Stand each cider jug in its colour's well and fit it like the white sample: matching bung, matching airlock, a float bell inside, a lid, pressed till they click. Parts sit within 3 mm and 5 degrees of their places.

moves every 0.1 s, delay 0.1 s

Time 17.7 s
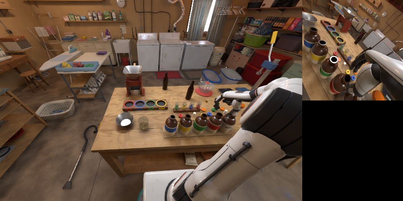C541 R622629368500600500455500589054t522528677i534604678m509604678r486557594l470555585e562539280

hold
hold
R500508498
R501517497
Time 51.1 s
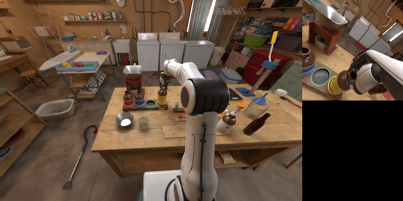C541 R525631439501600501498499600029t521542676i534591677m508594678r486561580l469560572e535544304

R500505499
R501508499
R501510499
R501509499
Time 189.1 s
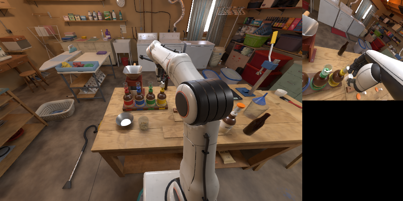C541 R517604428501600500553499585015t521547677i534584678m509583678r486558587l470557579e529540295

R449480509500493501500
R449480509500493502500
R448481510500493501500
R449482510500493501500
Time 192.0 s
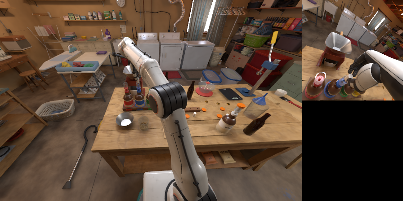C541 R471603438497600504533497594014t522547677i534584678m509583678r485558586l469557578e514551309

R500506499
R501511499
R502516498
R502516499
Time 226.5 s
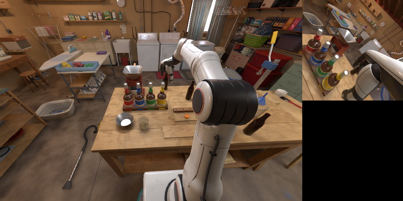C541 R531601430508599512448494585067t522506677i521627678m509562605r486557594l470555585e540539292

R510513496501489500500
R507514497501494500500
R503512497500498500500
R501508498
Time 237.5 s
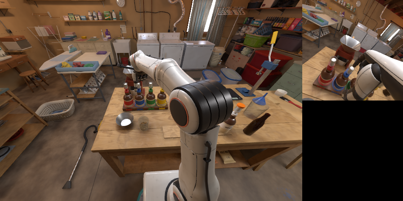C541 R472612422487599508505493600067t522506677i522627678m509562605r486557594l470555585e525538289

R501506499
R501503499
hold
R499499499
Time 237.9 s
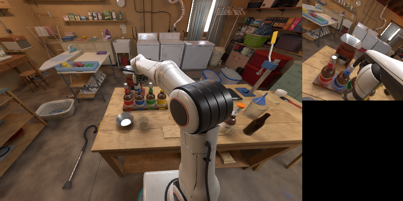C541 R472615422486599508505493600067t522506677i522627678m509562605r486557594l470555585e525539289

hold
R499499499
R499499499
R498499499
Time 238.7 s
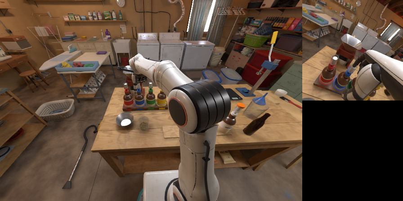C541 R470613422487599508505493600067t522506677i522627678m509562605r486557594l470555585e525539290

R502483500
hold
R501499499
hold
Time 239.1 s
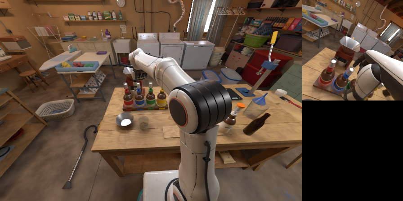C541 R471608423486599508505493600067t522506677i522627678m509562605r486557594l470555585e525539290

R501499499500501500500
R498499500500507500500
R495500501501513500500
R492500501502516499500
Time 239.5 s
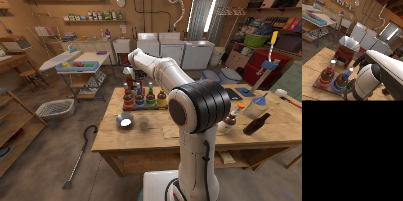C541 R470608423487599508512493599067t522506677i522627678m509562605r486557594l470555585e523539290

R492500502502517499500
R492500502502516499500
R493500502502516499500
R493500502501517499500
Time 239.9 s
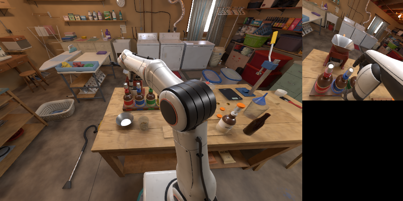C541 R466608425491599514535490593067t522506677i522627678m509562605r486557594l470555585e518542294

R492500502501517498500
R492501502501516498500
R492501502501516499500
R493501502501516499500
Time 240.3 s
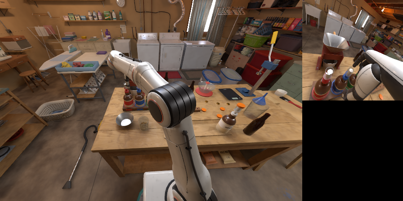C541 R463609426496598518557488581067t522506677i522627678m509562605r486557594l470555585e510547300

R493500502501517499500
R492500503501517498500
R493501502501515499500
R495502501501509499500
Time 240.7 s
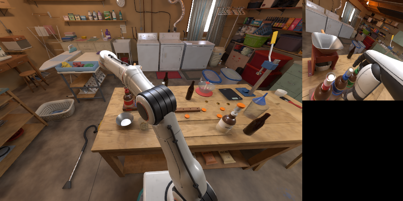C541 R460609428502598520575485564067t522506677i522627678m509562605r486557594l470555585e500557308

hold
hold
R502499498
hold
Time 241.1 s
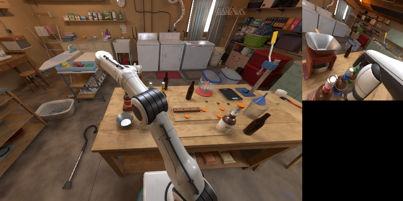C541 R459609428504598521578484560067t522506677i522627678m509562605r486557594l470555585e499559310

hold
R503507497
R504515496
R503515497
R502509498
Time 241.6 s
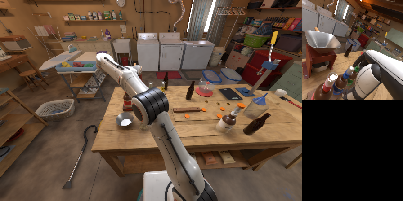C541 R460614427504598521578484560067t522506677i522627678m509562605r486557594l470555585e500557309

R501505498
R501504498
R501502499
R500500500
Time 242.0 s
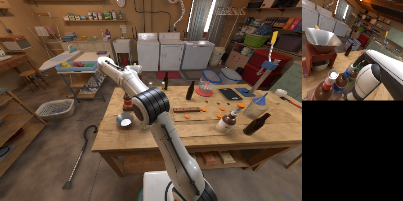C541 R460616427504598521578484560068t522506677i521628678m509562605r486557594l470555585e500557308

R499500501
hold
R500500500i500499500
R500500500
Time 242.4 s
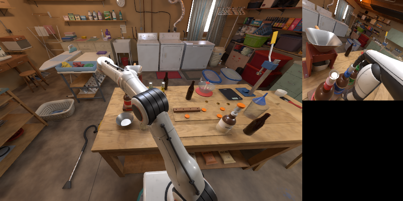C541 R459616428504598521578483560068t522506677i521628678m509562605r486557594l470555585e499558309

R500497500i500498500
R500493499
R502484499
R503477499i500501500
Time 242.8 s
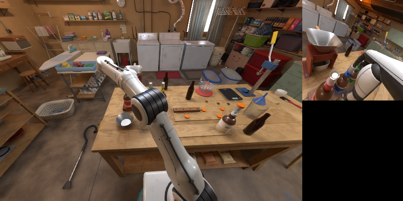C541 R459615428504598521578484560067t522506677i521627678m509562605r486557594l470555585e499559309

R502482499i500501500
hold
R501500499
hold
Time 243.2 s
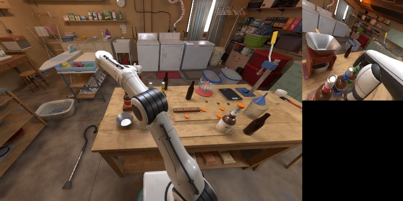C541 R459609428504598521578484560067t522506677i521627678m509562605r486557594l470555585e499559310

R501497498
R498489498500499500500
R492481497500497500500
R478480495500494500500
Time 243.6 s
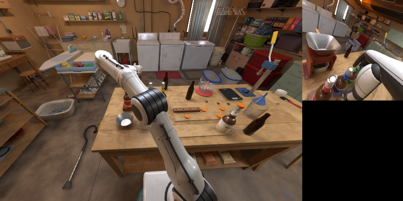C541 R458606428504598521578484561067t522506677i521627678m509562605r486557594l470555585e498559310

R465484493500492500500
R458492493500492500500
R458500493500493501500
R467510494500494501500
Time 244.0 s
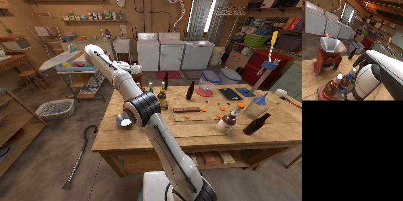C541 R443601425502598521571484569067t522506677i521627678m509562605r486557594l470555585e490567311

R478516496500495501500
R491514498
R498510499
R501505499
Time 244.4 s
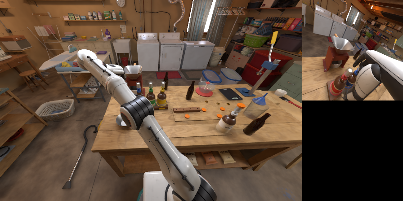C541 R434607424501598520567485573067t522506677i521627678m509562605r486557594l470555585e488568311

R501503499
hold
hold
hold
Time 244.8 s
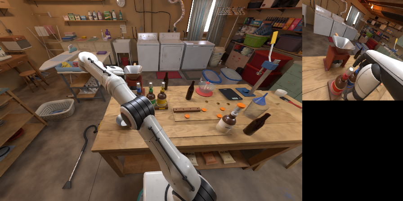C541 R434609424500598520567485573067t522506677i521627678m509562605r486557594l470555585e488568311

R503508498
R503516498
R503516499
R502509499
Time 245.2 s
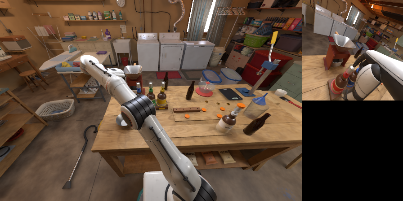C541 R434614424500598520567485573067t522506677i521627678m509562605r486557594l470555585e489566310

R501505498
R501503498
R500501499
R499501500
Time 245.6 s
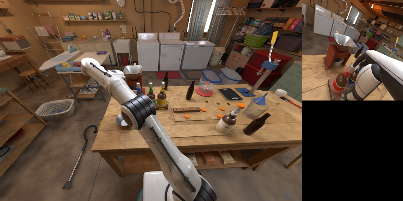C541 R434616424500598521567484573068t522506677i521628678m509562605r486557594l470555585e489566310

R499500500500500500500i500499500
R499500500
R499500500
R499500500i501498500
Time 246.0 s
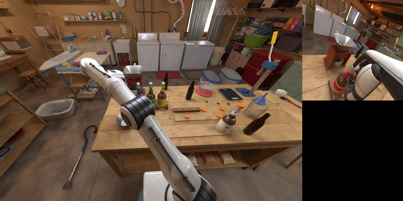C541 R433616425500598521567484573068t522506677i521628678m509562605r486557594l470555585e488567310

R500497500
R501493499
R504484498
R506476497i500501500
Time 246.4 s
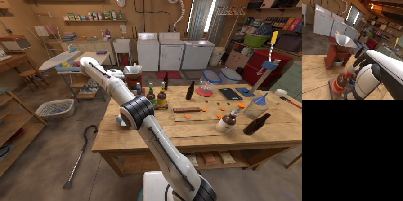C541 R433615425500598521567484573067t522506677i522626678m509562605r486557594l470555585e488568311

R505482497
hold
R501500499
hold
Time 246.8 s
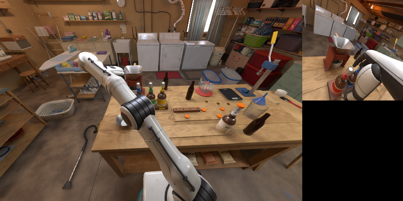C541 R434609424500598521567485573067t522506677i522627678m509562605r486557594l470555585e488567310

R502497498
R507490497500501500500
R514484495499502500500t500503500i500496500
R527488491499503500500t500509500i500491500
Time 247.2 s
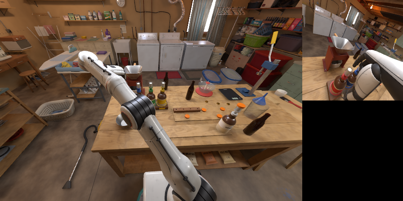C541 R437606423501598520568485572066t522506677i522626678m509562605r486557594l470555585e490566310

R538498488499504500500t500512500i500487500
R546507485498504500500t500511499i500487494
R550512485498505500500t500510495i500488487
R552515484498505500500t500510487i501491484
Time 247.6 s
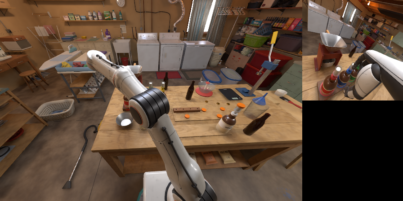C541 R455608418501598519572486568042t522521675i522608671m509562605r486557594l470555585e502551302

R552515485498505500500t500509483i500496491
R552514485497505500500t500503491i501498494
R552515486497505500500t501506493i501494496
R552515487498506499500t501502497i501497496
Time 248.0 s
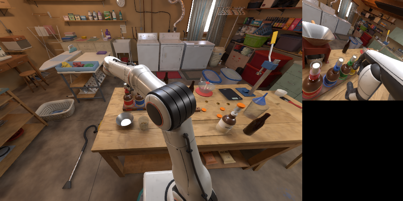C541 R477615412501599515577489563030t523530660i523601659m509562605r486557594l470555585e514543293

R553515487498506499500t501500497i500501499
R552514488498505499500t501498499
R553515489498505500500t499499499
R553515489497505500500
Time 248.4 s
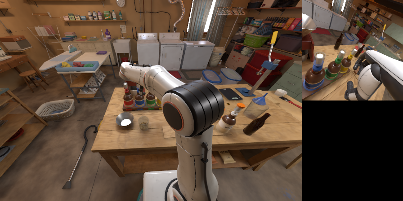C541 R497621408502599513581491558030t524530657i523602658m509562605r486557594l470555585e521539288

R554515490498506499500
R553514491498506499500
R553515491498505500500
R553515493498505500500
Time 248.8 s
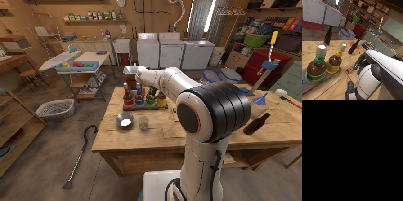C541 R522629403502600509585494552030t522531656i523602658m509562605r486557594l470555585e529536283

R553515494498505499500
R553515495499505499500
R554515495499505500500
R553516496499505500500
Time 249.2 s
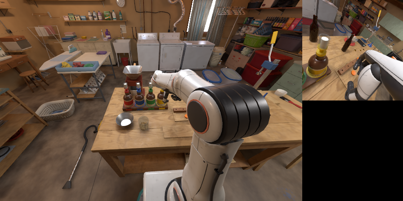C541 R545637401501600506589496546030t522531656i523602658m509562605r486557594l470555585e534536282

R552517497498505499500
R551520498498506499500
R548524499499505499500
R543528499499505499500
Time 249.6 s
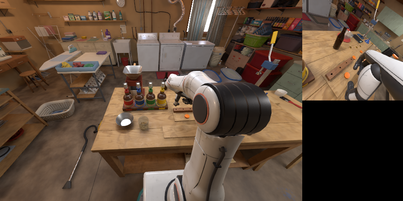C541 R567646400501600503592498539030t522531656i523602658m509562605r486557594l470555585e537537287

R537532499499505499500
R530537500499504500500
R525544499499505500500
R518546499500505499500
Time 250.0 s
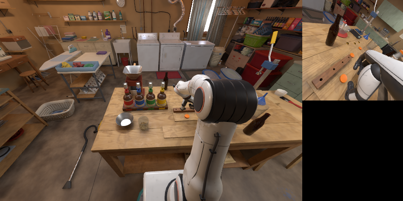C541 R581662400499600500595501532030t522531656i523602658m509562605r486557594l470555585e541541297

R509543500500503499500
R504531500500502499500
R501520500
R500509500
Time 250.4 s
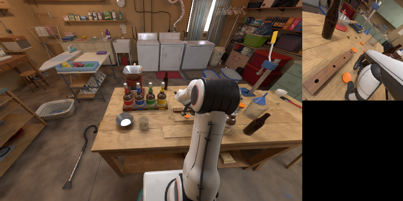C541 R583677400500600500596501529030t522531656i523602658m509562605r486557594l470555585e543546306

R499505499
hold
R500500500
hold
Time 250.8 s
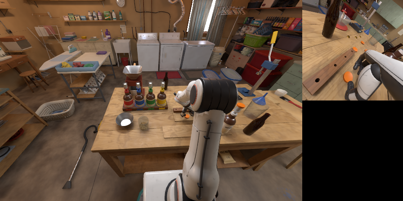C541 R583678400500600500596500529030t522531656i523602658m509562605r486557594l470555585e543546307

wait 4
R499500499
hold
hold
hold
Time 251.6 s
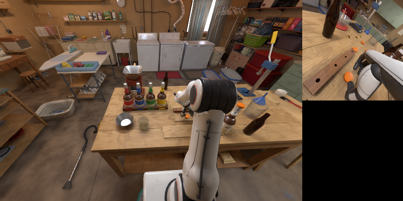C541 R583678400500600500596500529030t522531656i523602658m509562605r486557594l470555585e543546307

R499505500
R498512501
R499516501
R500515500t501503498i500497498
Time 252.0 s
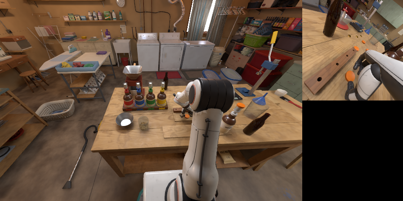C541 R582682401500600500596500529030t522531656i523602658m509562605r486557594l470555585e543547309

R500510499t502509499i501492499
R500504498t502512499i502488499
R500500499i501495500
Rt499497500i500499499m500500499r500500499l500500499
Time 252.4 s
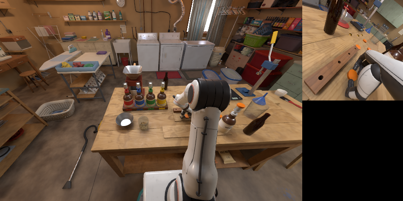C541 R583686401500600500596500529021t524537656i524597658m509562605r486557594l470555585e543549312

Rt499499499i500497498m500500496r500500496l500500497
Rm500499495l501500496
Rt501505498i501494499m500500495r500500496l501501496
Rt501506498i501494499m500500495r500500496l501501496
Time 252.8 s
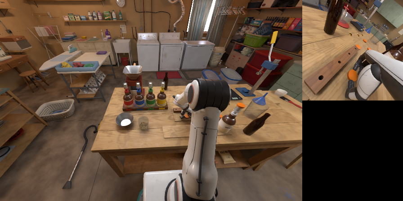C541 R582686401500600500596500529023t523534655i524596656m509561601r486557591l470556581e543549312

R500497498m500500496r500500496l501501496
R499486498500498500500m500500496r500501496l500501497
R498473499500495500500m500500496r500501496l500501497
R494459500500492500500m500500496r500501496l500501497
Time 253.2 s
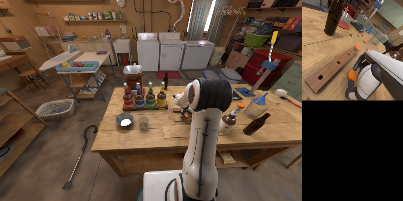C541 R582680400500600500595500532022t523535655i524595657m509562595r486557585l470557576e543547308

R489451501500490500500m500500496r499501496l500501497
R481449502500490500500
R475453503500490501500m500502498r499502498l500501498
R467458504499489501500
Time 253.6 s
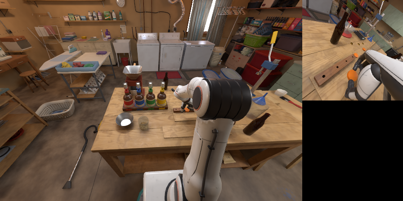C541 R575660402500600501589499546022t523535655i524595657m509562590r486559581l469559573e540540294

R462460505499489501500
R456464506500489501500m500501499r500502499
R453468507500488501500
R451472508499488501500
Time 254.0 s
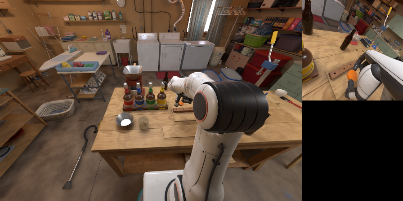C541 R559646404500600501581499558023t523535655i524595657m509564589r486560580l469559572e537537287

R451475509499489501500
R450475511500489501500
R451475512500488501500
R451474514500488501500
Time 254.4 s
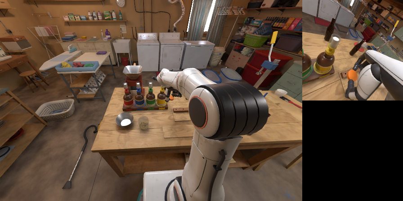C541 R536633409501600501569499573023t523535655i524595657m509564589r486561580l469559572e533536284

R451475515499489501500
R452475516499489501500
R453475517500488501500
R454474518501488502500
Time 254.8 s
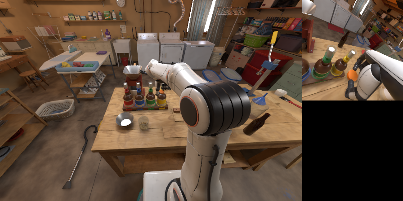C541 R515622416501600500556500583023t523535655i524595657m509564589r486561580l469559572e529538288

R454475519500489502500
R455475520500489501500
R455475522501489501500
R456475522501489501500
